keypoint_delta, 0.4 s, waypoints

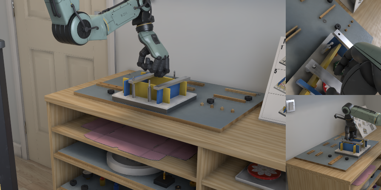R 24 388 1472, -30 94 16, 77 33 -54, 19, tips 22 30 129, 23 83 130, 8 53 93, -13 49 79. Base. Camera 495, 0 31 95, 100 0 0

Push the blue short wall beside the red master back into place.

R470473509540519476537503480t500501500i500500500m500499498r500500500 B500500500
